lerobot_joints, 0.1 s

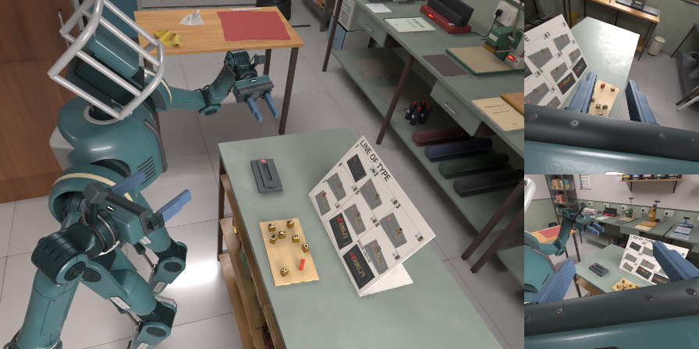R joints -17 66 86 129 -36 71 -21, 232 -290 525, 54 84 -7, 83 -52 22, 110. L joints 43 42 -4 127 -92 77 -2, 432 146 393, 49 -80 -33, -86 -52 -1, 43. Torso joints 441. Base. Camera 388 -794 1083, 4 71 -71, 100 4 9
{"right_j1.pos": -16.9, "right_j2.pos": 65.7, "right_j3.pos": 86.4, "right_j4.pos": 128.6, "right_j5.pos": -35.7, "right_j6.pos": 71.3, "right_j7.pos": -21.2, "right_grip.pos": 100, "left_j1.pos": 42.8, "left_j2.pos": 42.2, "left_j3.pos": -3.8, "left_j4.pos": 127.0, "left_j5.pos": -91.8, "left_j6.pos": 76.9, "left_j7.pos": -2.5, "left_grip.pos": 39, "t1.pos": 441.2, "forward.pos": 0.0, "left.pos": 0.0, "turn_left.pos": 0.0}

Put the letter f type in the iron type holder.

{"right_j1.pos": -16.9, "right_j2.pos": 65.7, "right_j3.pos": 86.4, "right_j4.pos": 128.6, "right_j5.pos": -35.7, "right_j6.pos": 71.3, "right_j7.pos": -21.2, "right_grip.pos": 100, "left_j1.pos": 43.1, "left_j2.pos": 41.5, "left_j3.pos": -12.4, "left_j4.pos": 124.3, "left_j5.pos": -97.3, "left_j6.pos": 78.2, "left_j7.pos": -4.4, "left_grip.pos": 36, "t1.pos": 441.2, "forward.pos": -0.1, "left.pos": 0.0, "turn_left.pos": 0.0}
